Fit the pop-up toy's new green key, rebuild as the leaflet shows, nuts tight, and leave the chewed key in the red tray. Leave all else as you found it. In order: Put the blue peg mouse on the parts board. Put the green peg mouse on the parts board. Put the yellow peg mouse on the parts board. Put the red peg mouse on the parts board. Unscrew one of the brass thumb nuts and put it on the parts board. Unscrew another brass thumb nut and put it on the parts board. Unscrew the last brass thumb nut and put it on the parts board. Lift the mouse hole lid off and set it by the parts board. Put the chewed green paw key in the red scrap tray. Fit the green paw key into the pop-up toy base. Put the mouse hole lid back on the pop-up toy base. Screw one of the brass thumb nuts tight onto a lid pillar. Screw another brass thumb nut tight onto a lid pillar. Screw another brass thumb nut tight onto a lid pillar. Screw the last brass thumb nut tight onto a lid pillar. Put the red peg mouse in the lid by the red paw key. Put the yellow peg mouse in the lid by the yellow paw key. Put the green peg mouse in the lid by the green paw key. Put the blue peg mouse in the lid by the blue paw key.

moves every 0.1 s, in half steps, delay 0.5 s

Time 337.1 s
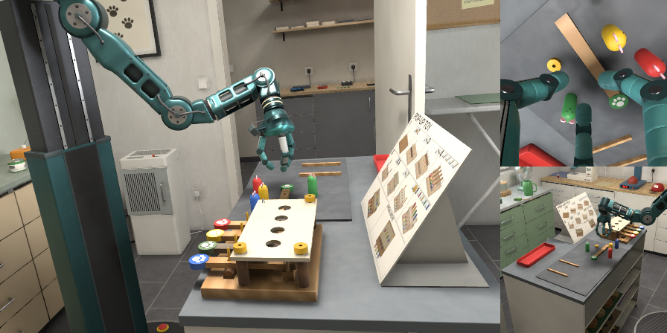C516 R512582533502600500481501598036t500473652i523513652m477513653e444540542

B498500496
B493500484
B485500466
R498498499 B478501449
B473502437
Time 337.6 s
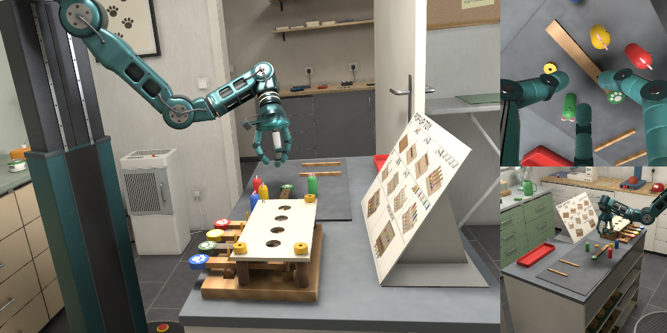C516 R510580534500600501487499599036t500473652i523513652m477513653e444540543

R494496498 B471502431
B471502433
B473502439
B477501450
R504502502 B484501465
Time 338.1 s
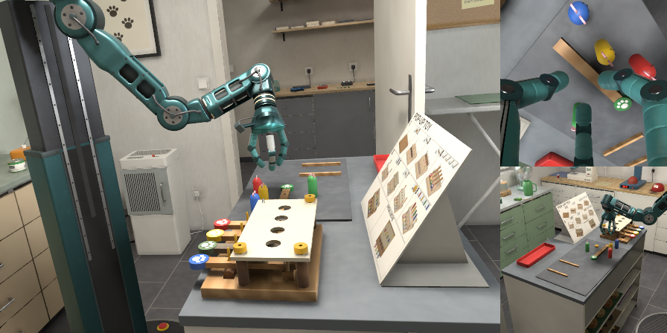C516 R505580526500600500495500600036t500473652i523513652m477513653e440540540

B492500481
B503500491
R504502500 B516500488
B530500477
R505504491 B543499464
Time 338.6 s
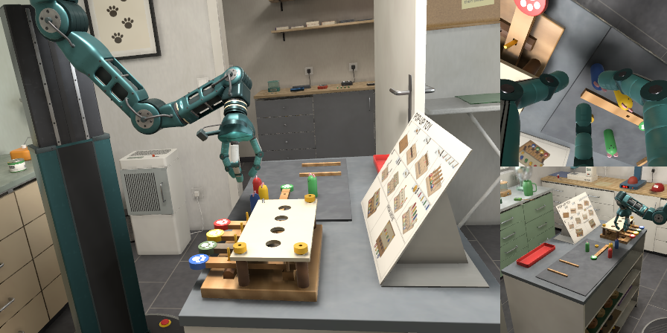C516 R484579506500600500518499598036t500473652i523513652m477513653e425540535

B554498455
B561497449
R500502494 B562497449
B561497451
B556498456
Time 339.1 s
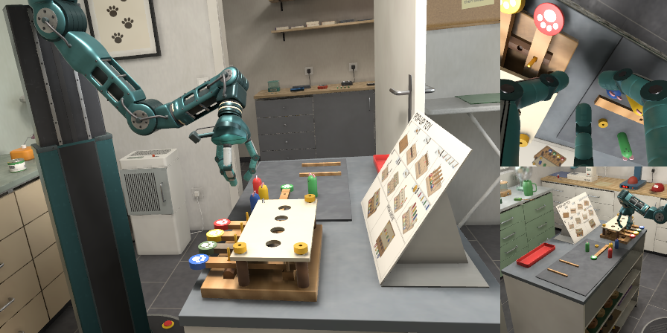C516 R483579497501600500525500597036t500473652i523513652m477513653e426540528

B548498462
B536499471
R497498506 B522499482
R499496510
hold
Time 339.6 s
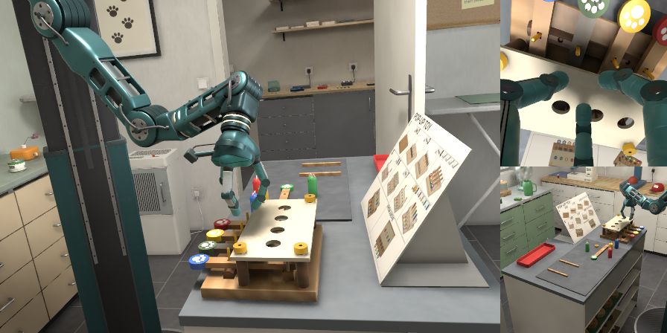C516 R487580449500600501541499591036t500473652i523513652m477513653e435540491

hold
hold
hold
hold
hold
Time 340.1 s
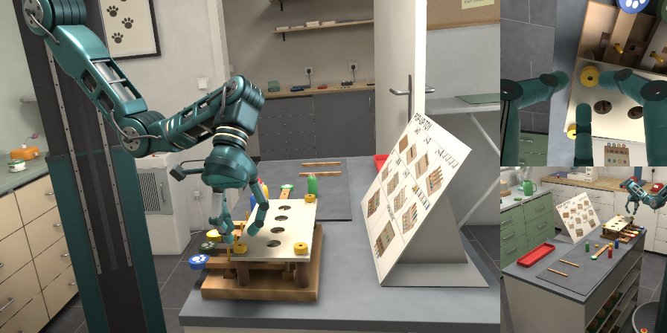C516 R485580423500600501550499587036t500473652i523513652m477513653e438540471

hold
hold
hold
hold
E510500
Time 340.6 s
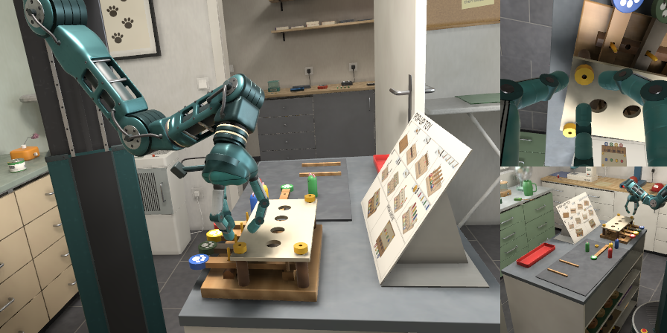C516 R485580425500600500549500587036t500473652i523513652m477513653e438540471

E532500
E564500
E597500
E625500
E644500
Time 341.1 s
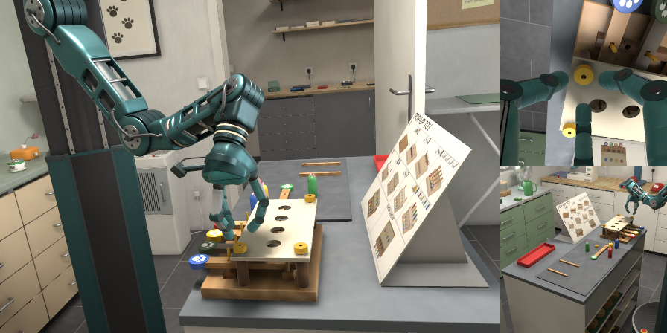C516 R485580425500600500549500587036t500473652i523513652m477513653e438540471

E652500
E649500
E634500
E609500
E575500
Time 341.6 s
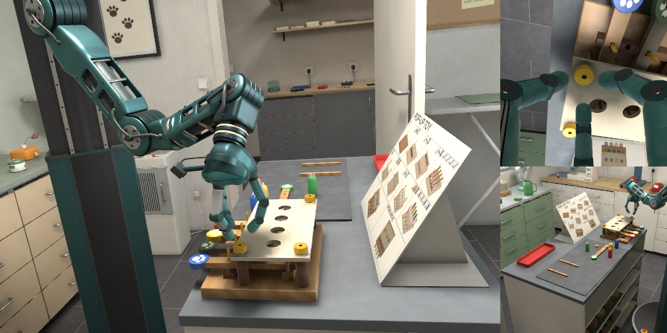C516 R485580425500600500549500587036t500473652i523513652m477513653e438540471

hold
hold
hold
hold
hold
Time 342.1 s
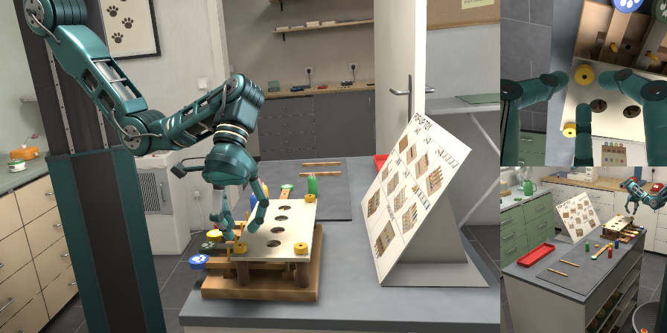C516 R485580425500600500549500587036t500473652i523513652m477513653e438540471

hold
hold
R499512504500520500500
R498520509500538500500
R498516507501530502500
hold
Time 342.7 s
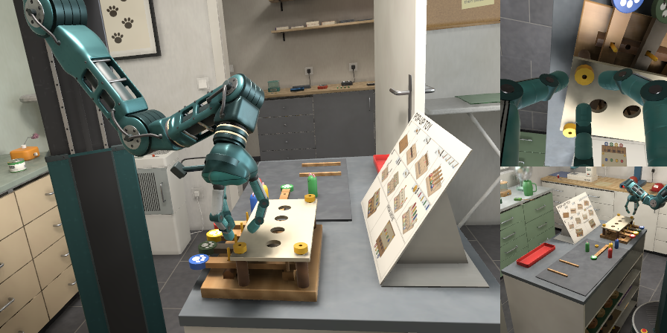C516 R485580425500600500549500587036t500473652i523513652m477513653e438540471

R500500500500502500500
hold
hold
hold
hold
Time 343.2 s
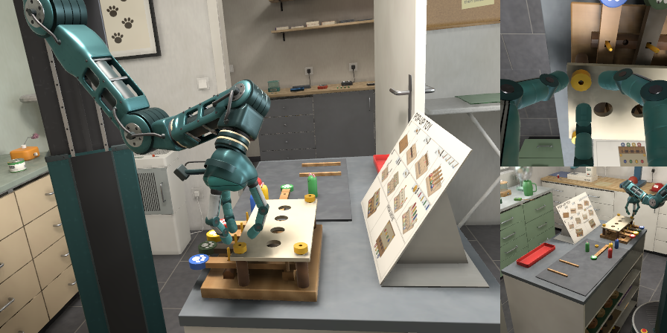C516 R485583426500600500564500577036t500473652i523513652m477513653e439539471

R500502500
R500504500
hold
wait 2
R504508499
R505516496
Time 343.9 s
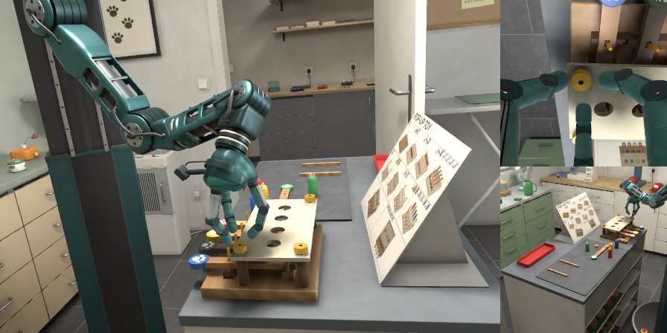C516 R485583426500600500565500576036t500473652i523513652m477513653e439539471

R503522497
R501522498
R500522500
R500518500t500502500i498499500m503498499
R500512500t500508500i496498500m505497499
R500504500t500509500m505497500
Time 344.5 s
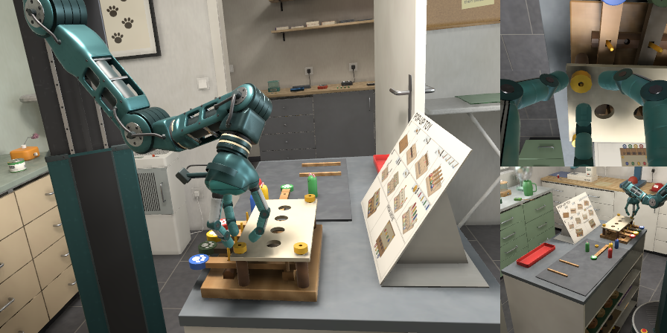C516 R485585426500600500564500576036t500473652i523513652m477513653e440538471

Rt500504500i496498500m504498500
Rt500499500i496498500m504498500
Ri496498500m504498500
Rt500502499i498499499m502499499
Rt500507498i495497497m506497497
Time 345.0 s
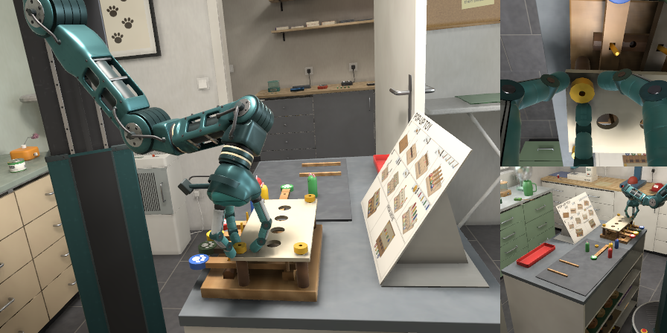C516 R486590426500600500565500576032t500476652i521512652m479512652e439539471

Rt500510496i491495495m509495495
R498500501500492500500t500508497i493496496m508495496
R501500502500458500500
R501500502500422500500i493496497m508495496
R501500502500402500500t500508497m509495496
R500500500499398498500t500509496i491495496m510495495
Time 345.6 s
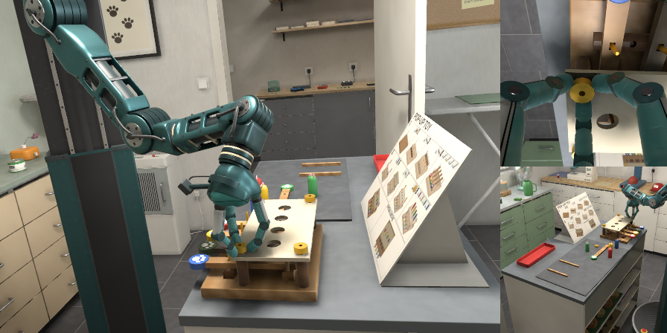C516 R486590426500600500565500576022t500479652i516509652m484509652e439539471

R500500500499396498500t500510496
R500500500499396498500
R502500501501396498500i492496496
R505500503501404498500t500510496i495497497m508495496
R507500504501438498500t500505498i500500499m505497498
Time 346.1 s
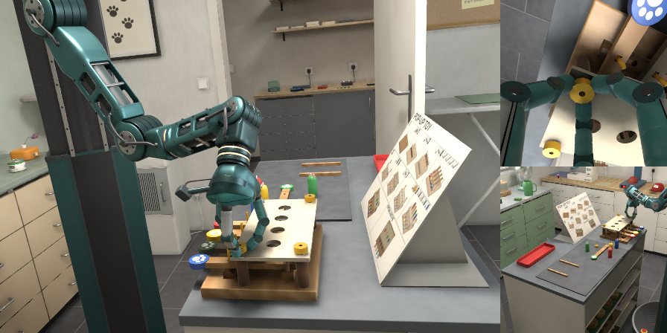C516 R485590426499600500523500597020t500480652i515509651m485509651e433544474

R509502510502482499500t500501499i503502501m504498499
R510502514502538499500t500500499i505503502m504498499
R510502512502584499500t500500499i505503502m503498499
R508502506501610498500t500500499i504502501m501499499
R502502499500616500500t500500499i503502500
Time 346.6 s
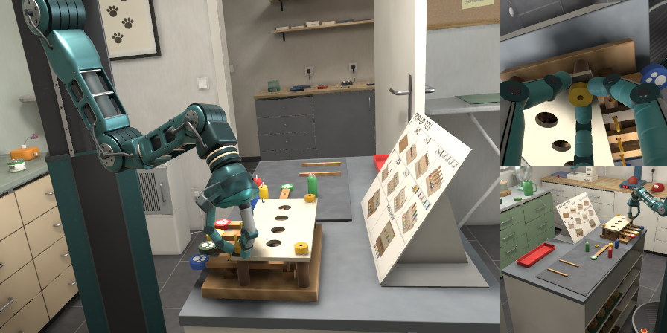C516 R484589425499600500438500579023t500476654i511507650m480512653e422549476

R499500498500618500500i502501500m499501500
R499498498500618500500t500504500i500500502m501500501
R501498498499618502500t500506500i499499502m502499501
R501498498499610504500i498499501m503498501
R499500498499572502500t500506499i497498500m504498500
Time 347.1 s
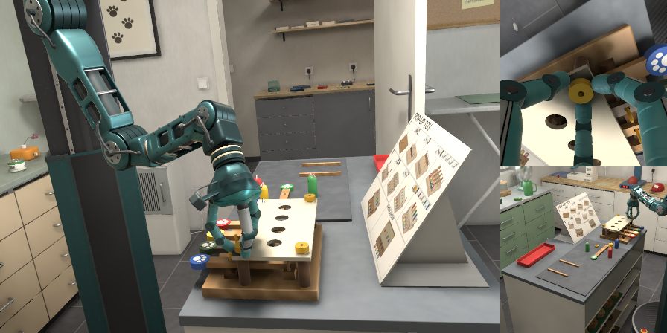C516 R486590427500600501473499596027t500475653i517510651m482511652e426548476

R498500501501522502500t500506498i496498498m504498498
R498502501501458502500t500509496i492495496m508495496
R499502502500410500500t500512494i488493493m512493493
R499500502500388500500
R498500501500384500500t500509496
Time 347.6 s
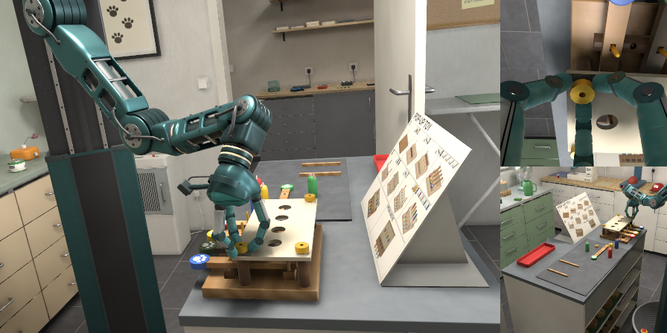C516 R486589426501600500569499572025t500477654i517510653m482510653e440538470

R498500501500382500500t500507497
R498498501500382500500
R498498501499382498500i490495495
R500498500499390496500t500508497i493497497m509495496
R505498503499430496500t500505498i499500499m504498498
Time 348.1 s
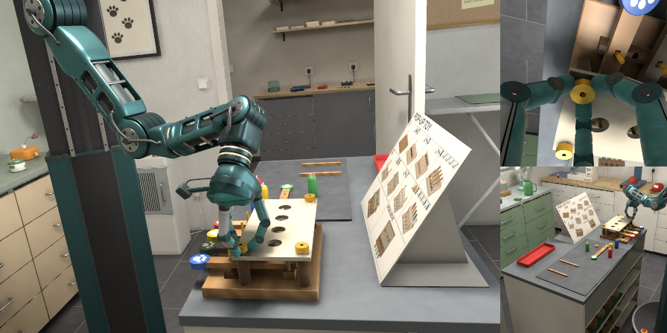C516 R486590426500600501536499593020t500481652i515509651m484509652e435542473

R508500506499478498500t500503499i504502502m503498499
R511502509501538498500t500502499i506503502m503498499
R509502510501584498500t500501499i506503502m502499499
R508500506500608500500t500501499i505503501
R502500499500616500500m499500499
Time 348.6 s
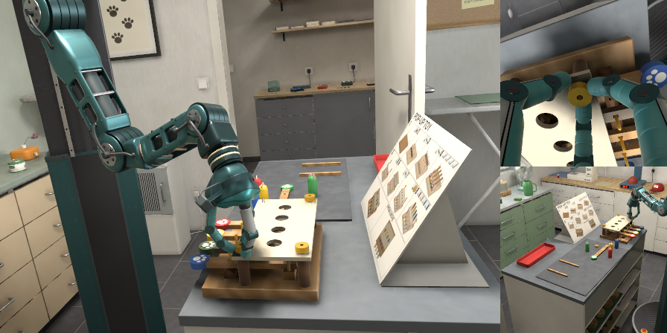C516 R484589425499600500439499580023t500475654i511506649m481511652e422549476

R499498496500618500500t500500499
R499498496500618500500t500504500i499500501m501499501
R501498498499616502500t500506500i497499501m500500501
R502498499499608502500t500505500m498501501
R499500498499570502500t500501500i499500500m501499500
